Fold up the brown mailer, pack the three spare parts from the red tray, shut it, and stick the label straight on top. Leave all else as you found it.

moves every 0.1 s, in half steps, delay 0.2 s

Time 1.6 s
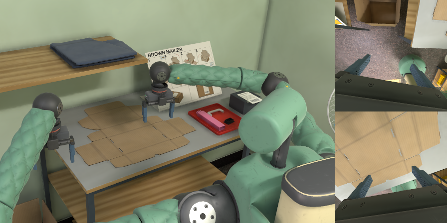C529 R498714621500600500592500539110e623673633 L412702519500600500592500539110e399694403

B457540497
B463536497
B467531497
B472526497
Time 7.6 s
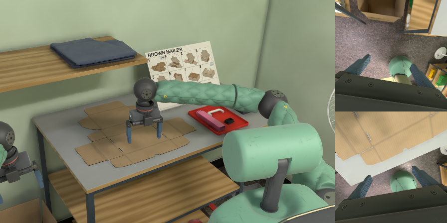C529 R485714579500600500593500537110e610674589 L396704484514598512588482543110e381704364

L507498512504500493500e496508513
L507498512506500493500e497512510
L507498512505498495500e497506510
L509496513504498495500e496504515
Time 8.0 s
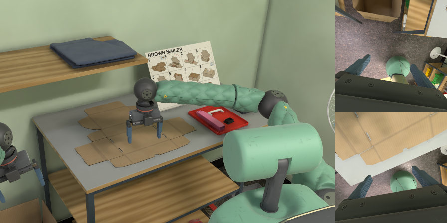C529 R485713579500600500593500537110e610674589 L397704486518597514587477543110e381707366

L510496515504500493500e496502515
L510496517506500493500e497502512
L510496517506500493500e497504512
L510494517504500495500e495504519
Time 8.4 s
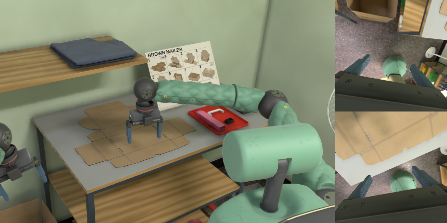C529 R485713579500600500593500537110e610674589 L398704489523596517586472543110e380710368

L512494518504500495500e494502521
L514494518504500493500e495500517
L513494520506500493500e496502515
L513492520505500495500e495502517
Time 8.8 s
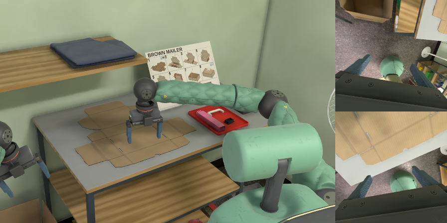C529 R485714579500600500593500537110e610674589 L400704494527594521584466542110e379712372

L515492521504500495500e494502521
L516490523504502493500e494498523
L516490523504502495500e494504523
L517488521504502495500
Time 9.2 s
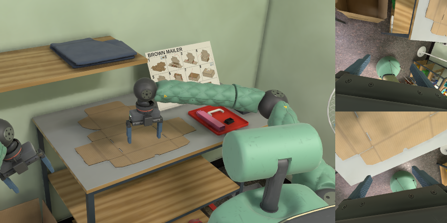C529 R485713579500600500593500537110e610674588 L403703499532592524583461541110e379714376

L516488523504502495500
L516490523504500495500e495508534
L518492526504500495500e495510534
L518494526e495512534
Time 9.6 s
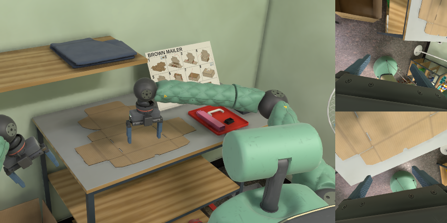C529 R485713579500600500593500537110e610674589 L406701505536590525582457538110e377713381

L519496528501502496500e495512542
L519500530e495512542
L519504530499500498500e495510546
L518506532496498499500e495512546
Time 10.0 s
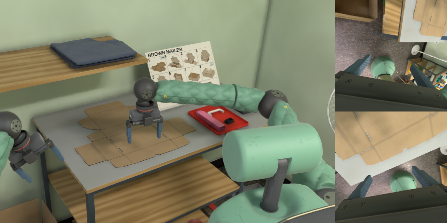C529 R485713579500600500593500537110e610674588 L409701511539589526581454537110e376713387

L518508532496498501500e496510551
L520512534496500501500e496508551
L520512534496500501500e496504545
L520510533496498501500e497502547
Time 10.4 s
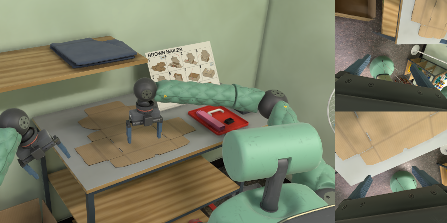C529 R485713579500600500593500537110e610674588 L412703518539589523580455539110e375714395

L522510533493498502500e497500549
L522510533493500504500e498500553
L522508533495500505500e497494547
L521506531495498505500e498488545
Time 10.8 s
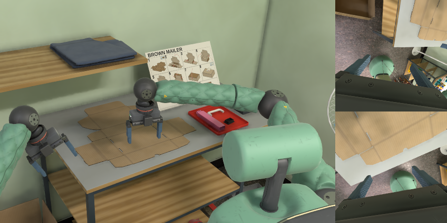C529 R485713579500600500593500537110e610674588 L416707526538591519580458542110e374713404

L521506529495498505500e500492546
L521504529495500505500e500490546
L521504529496500507500e499486541
L519504528496500507500e500484544
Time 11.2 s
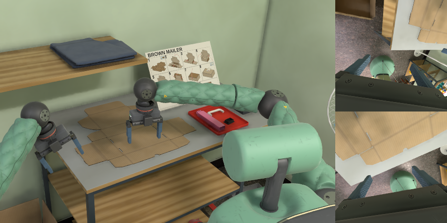C529 R485713579500600500593500537110e610674588 L420709533535593515581462544110e374710412

L518502526494498507500e501484542
L516500523494498507500e501482540
L516500523496498507500e502482538
L517502521495498509500e503480540
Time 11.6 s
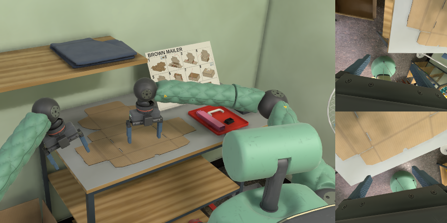C529 R485713579500600500593500537110e610674588 L423710538531594512583468546110e373706420

L516500519495498509500e502480536
L514498518496498507500e503482534
L512498518496498507500e504480532
L510498517497498510500e503476528
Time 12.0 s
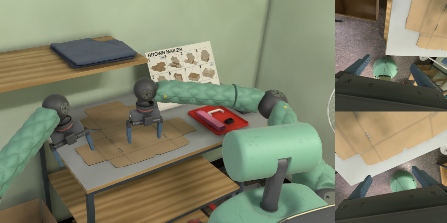C529 R485713579500600500593500537110e610674588 L426711543525597508584474548110e374701427

L510498515497498510500e504478530
L509496513496498507500e504478530
L506496514496498507500e504478530
L505496512497498510500e506478524
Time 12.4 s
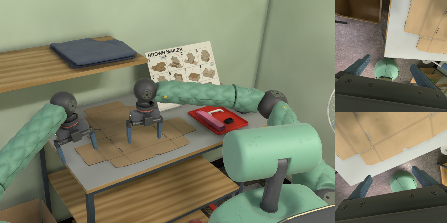C529 R485714579500600500593500537110e610674588 L428712547519598506584481550110e374695432

L506496510498498508500e504480522
L506496510498498508500e506480524
L506494510498498508500e506482524
L504496507498498508500e505484520
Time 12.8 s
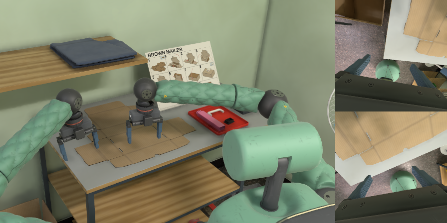C529 R485713579500600500593500537110e610673589 L429711550513599503584487552110e375689435

L502494507498498508500e505484520
L503494505498498506500e505482518
L503494505498498506500e505484518
L501494504498498506500e504490516
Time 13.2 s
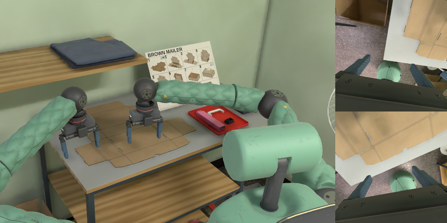C529 R485714579500600500593500537110e610673588 L429711552508600502584493553110e376685438

L501494504498498506500e504490516
L501496504499498504500e505490518
L501496502499498504500e503492511
L501494502e503494511
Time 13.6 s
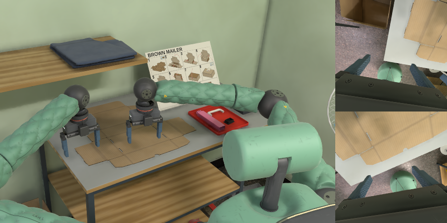C529 R485713579500600500593500537110e610673588 L429711553503600501584497555110e376681440

L501494502501500504500e503494511
hold
L502496499499498502500
hold
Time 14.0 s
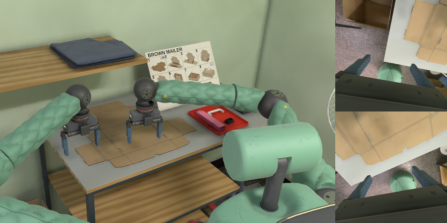C529 R485713579500600500593500537110e610673588 L429711554501600500583499555110e377678441

hold
L502496501
hold
hold
hold
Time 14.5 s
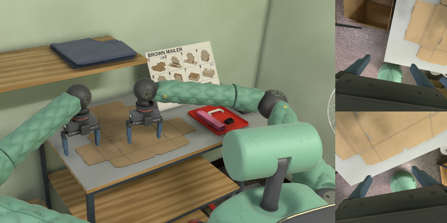C529 R485713579500600500593500537110e610673588 L429711554500600500583500556110e377678441

hold
hold
L505494497
L505492495
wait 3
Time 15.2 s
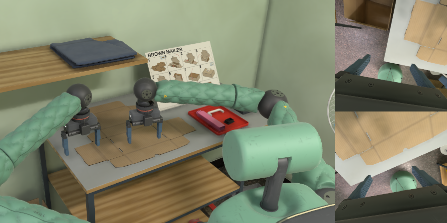C529 R485713579500600500593500537110e610673588 L429710554500600500583500556110e377678441

R521510535502496501480 L521514529499500502479
R540524573502492501460 L540530557501500502460
R553534593501490502460 L551538572501502502460
R550532590501488502460 L545538569504500501460e525510575
R548528588504488501475 L546536567504500501467e527512576
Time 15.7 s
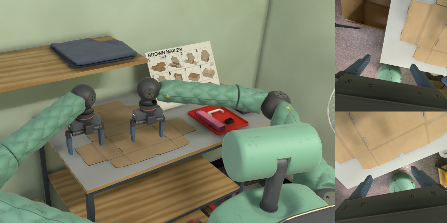C529 R489716587500600501592499540095e615675589 L433713560500600500583500556102e379678448

R545526583504490501473 L543534562504500501465e529510574
R548530588503490503500 L546536565e534514580
R548532588501490502481 L545538569503500503482
R548530588504490501500 L546540567
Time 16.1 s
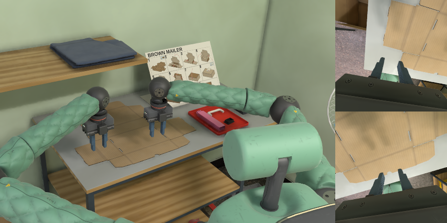C529 R498723606499600502588500547028e624680590 L442722574499600502583500556027e384680462

R547534586504490501491e516520500 L543542562504500501492
R543552576502492501500 L539554554
R533564559502496501500 L530560542
R518552532502498501500 L518548524
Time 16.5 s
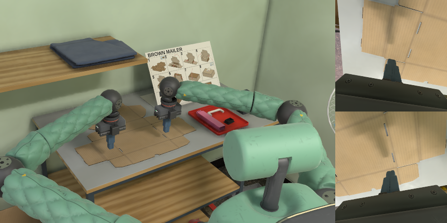C529 R507730623498600503585500553000e632685590 L450730588498600503583500556000e391683477

R506530510 L506530508
R501510498 L502510499
hold
hold
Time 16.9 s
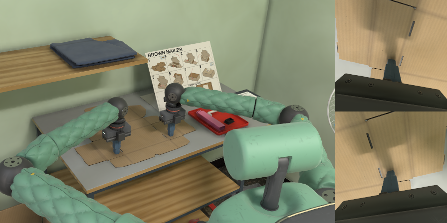C529 R513742634497600504583500556000e634689590 L455742596498600504583500556000e394688483

R507508481500504500500 L503506490500504500500
R515510463500508500500 L503508480500508500500
R520510443498512499500 L505508468499512502500e494504490
R523510432498514499500e526510497 L505508460498514501500
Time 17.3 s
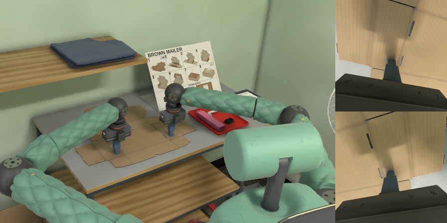C529 R513742633497600505584500555000e635690589 L456742595498600505584499555000e394688483

R520510435498512499500 L504508462498512499500e490510485
R516510450498510499500 L504508472498510499500
R509510469 L503508482
hold
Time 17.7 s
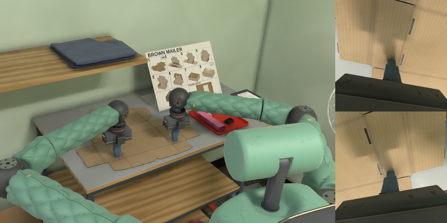C529 R517742622497600505588500547000e642689589 L457742589498600505588500548000e391687479

R502510492
hold
R502506492 L500506494
R507494491495496496500 L499492489495496496500
R517480492489492495500 L497478481491492495500
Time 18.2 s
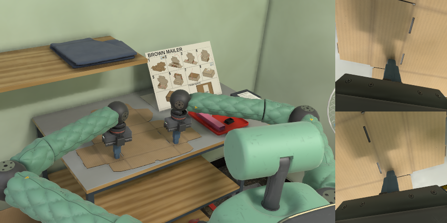C529 R518742619497600505589500545000e643689588 L457742587498600505589500545000e391687478

R547478494 L484476454493494496500
R578484497 L473486426
R592498497 L468498414
R582504498 L473504424
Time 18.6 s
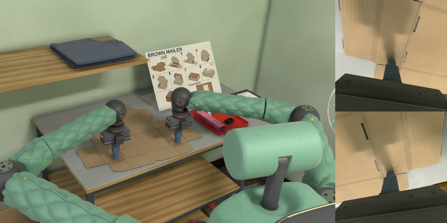C529 R522740618499600500587501548000e646688588 L455740583500600500588500548000e389687475

R550508499 L483506456
L494504486
Re489504503 Le505498512
hold
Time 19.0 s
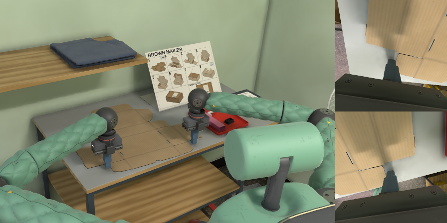C529 R539740618499600500588501548000e661690584 L449740568500600501588499548000e382688461

hold
hold
R502496499
R502496499
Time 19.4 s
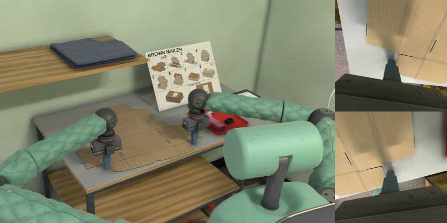C529 R538741618499600500588501548000e661689584 L449741568500600500588500548000e382687461

R502494499
hold
hold
hold
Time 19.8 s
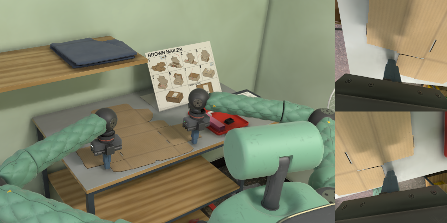C529 R539740618499600500588501548000e661689584 L449740568500600500588500548000e382688460

R497508495 L506506500
R494516492 L510516501
R492512492 L512514503
R492500492 L511500505
R493484494498500501500 L513486506503500497500
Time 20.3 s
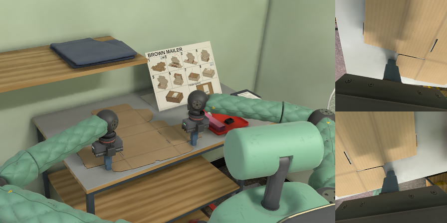C529 R538742617499600500588501548000e661690584 L450743568500600500588500548000e382688461

R495470495496500507500 L510472503504500493500
R490460491495500511500 L513460504507500490500
R485458487494500513500 L519456507508500488500
R479460486492498514500 L524458511508500488500
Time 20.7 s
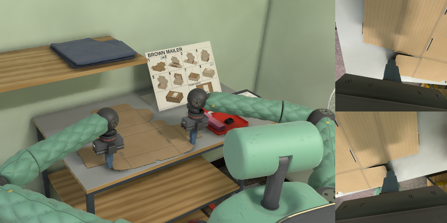C529 R537740617498600499588503548000e660690584 L451740569502600501587498549000e383688462

R479468486492498512500 L522468510508500488500
R504498501495500509500 L497498497505500491500
R531528515 L472528482e489514472
R531548515e518526495 L474546482
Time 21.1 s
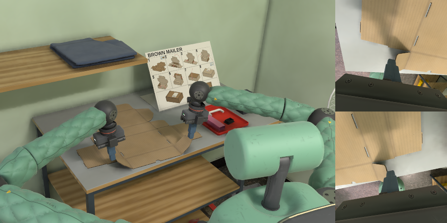C529 R534732615490599494587512548000e661689584 L454732571510599506587488549000e382687461

R512546503499500502500 L493542494502500499500
R491520493496500507500 L510520503506500493500
R485494487492500512500 L517494507508500488500
R477464485491500518500 L524464511509500482500
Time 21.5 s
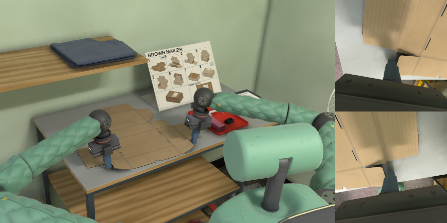C529 R538741617487599493586515548000e665693583 L451741569513599507586485548000e380690455

R474450482490500520500 L531450515512500480500
R461450475491500518500 L542450520511500482500
R452456472492500514500 L551456527508500486500
R444466470 L558464531
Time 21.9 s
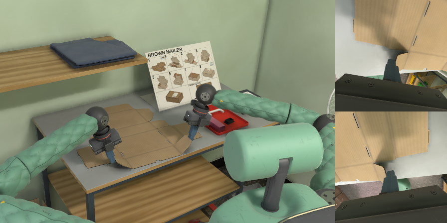C529 R534734615476596487584527547000e666695582 L455735571524596513584473547000e380692454

R441478465 L562478532
R436498462501500498500e436496520 L566498533499500504500e531496575
R440518463504500493500 L564516532496500507500e535498576
R448534469508500488500 L557534528492500512500e540500580
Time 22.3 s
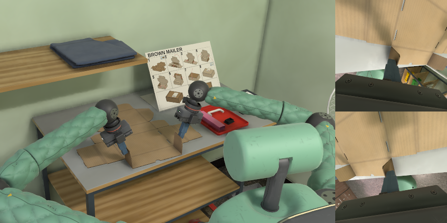C529 R522728608470594484582534546000e659694585 L466728577530594516582466546000e383691462

R461544475511500484500 L542544522491500516500e540502573
R476544483511500482500 L527546514491500518500e533504559
R491530493508500486500 L510530503494500515500
R517486507500500500500 L485486487502500501500
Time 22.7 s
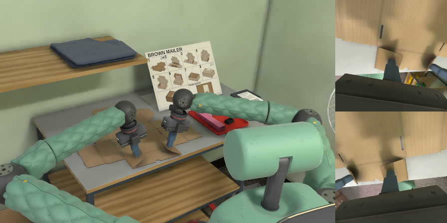C529 R510736601480597489585523547000e646692588 L478737584520597510585478548000e390690477

R546444523491500516500 L459442474509500484500
R573440537487500523500 L433440459512500478500
R582464550490500520500 L416464458512500480500e455520407
R548494574496500505500 L413494499504500495500
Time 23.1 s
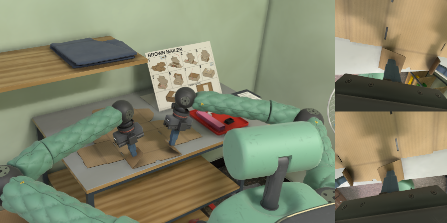C529 R513734604480597489585523547000e649692587 L475734582521597511585476547000e389689474

R502512592505500491500 L422512549493500509500
R478520604509500484500 L425520575489500516500e527496559
R477518606509500482500e411486521 L423518576491500518500e530488562
R479512600511500482500e408484518 L426510571491500518500e532490563
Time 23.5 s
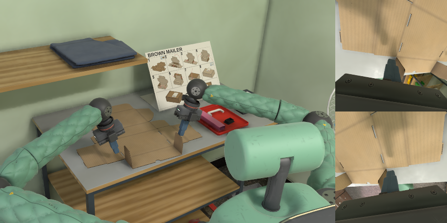C529 R522731621476596487584528547000e656693586 L455732584524596513584473547000e383691464

R479508598513500485500e402486516 L429508568491500518500e537492568
R480510602511500482500 L426512571491500518500e543494576
R480516600511500482500 L426516573493500519500e546498575
R479518598511500482500 L428518573493500519500e550498576
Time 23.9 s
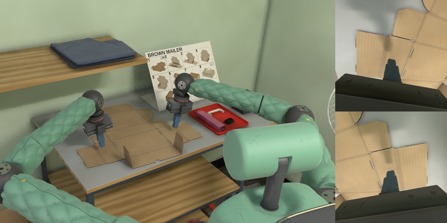C529 R518735641486599492586516548000e639689589 L441735598514599507586485548000e389688475

R482522586510500486500 L437520562493500517500
R490512551508500492500 L463510535497500512500
L489500511
hold
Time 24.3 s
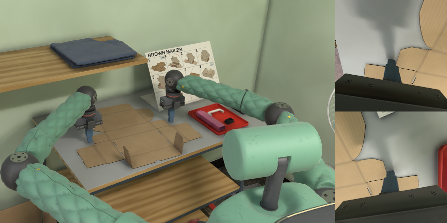C529 R513740664499600498587502549000e619687590 L424741614502600500587499549000e397686488

hold
R502498501
hold
R500500500 L502498501
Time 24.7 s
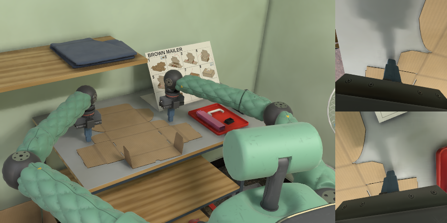C529 R513740664499600500587500549000e618687590 L423740614500600500587500549000e398686489

R500500500 L502498501
hold
hold
R501508498 L507506504
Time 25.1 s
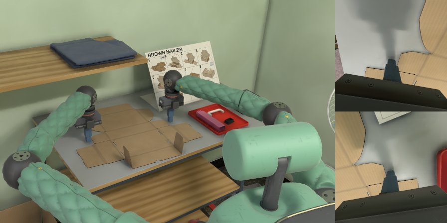C529 R513740665500600500587500549000e617687590 L423741615500600500587500549000e398686489

R499516498500502500500 L512516510
R495514496 L516512511
R491500493 L514502508
R490488493506500508500 L513490506510502501500
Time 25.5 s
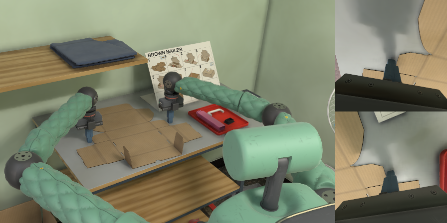C529 R512742664500600500588500548000e617688590 L424742616500600500587500549000e399687491

R491472493514498516500 L512474503522502502500
R492458492516498523500 L515460504529500502500
R485452487515498527500 L521452506529502500500
R478458483513498527500 L528456510530504498500e490500485
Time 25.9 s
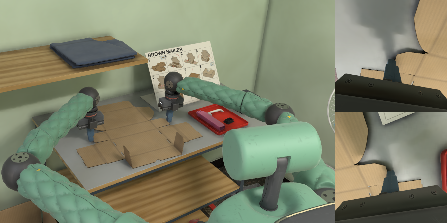C529 R511740664493600507587503548000e620688590 L426740617499600510588497548000e398687489

R479468486512496524500 L524466511528504497500
R504498501508496517500 L499496498519502499500
R531530517504498507500 L471528484
R529546516 L471544486
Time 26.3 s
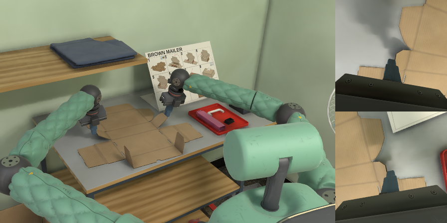C529 R508732662476596516585513551000e630687590 L429732618499596529589487545000e393686482

R510538503 L493540494502500499500
R494516492498498508500 L510518501506502493500
R487490488494496515500 L519490507508504488500
R479464486491494518500 L526464511509506484500e506508510
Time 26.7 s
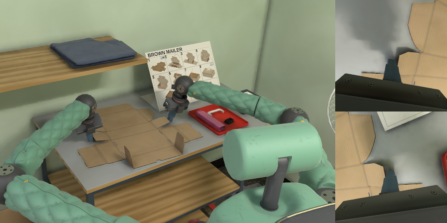C529 R512741665474595517585514551000e635692590 L425741617500595531589485544000e390691477

R474452482489494518500 L531450515511506482500e506504514
R461448475491494516500 L542446520509506484500e514506525
R452456472492496512500 L553454527506506487500e522506539
R446466471496498507500 L560464531504502493500e530500550
